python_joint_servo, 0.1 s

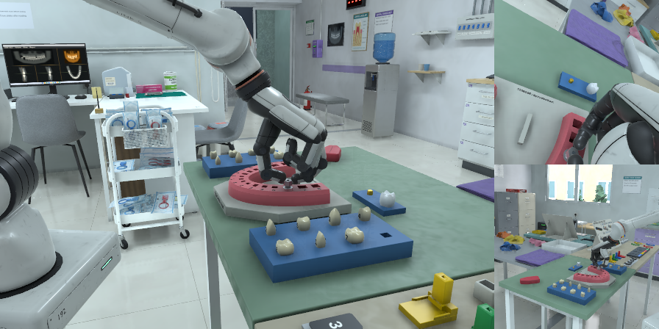R joints -14 -3 118 -16 39 3, 566 138 57, -8 1 -100, 99 10 -8, 1, tips 24 50 154, 26 80 156, 9 64 89, -14 61 79, -31 59 72. Torso joints 355. Base. Camera 571 -543 301, -12 95 -28, 99 12 -2
arm.servo_j([-0.246, -0.058, 2.053, -0.287, 0.677, 0.055])
arm.gripper.move(0.001)
arm.move_thumb(0.024, 0.050, 0.154)
arm.move_index(0.026, 0.080, 0.156)
arm.move_middle(0.009, 0.064, 0.089)
arm.move_ring(-0.014, 0.061, 0.079)
arm.move_little(-0.031, 0.059, 0.072)
torso.move(0.355)
base.move(0.000, 0.000, 0.000)

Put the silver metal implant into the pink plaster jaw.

arm.servo_j([-0.310, -0.052, 2.053, -0.545, 0.742, 0.454])
arm.gripper.move(0.000)
arm.move_thumb(0.025, 0.058, 0.151)
arm.move_index(0.027, 0.074, 0.153)
arm.move_ring(-0.015, 0.061, 0.079)
arm.move_little(-0.030, 0.059, 0.073)
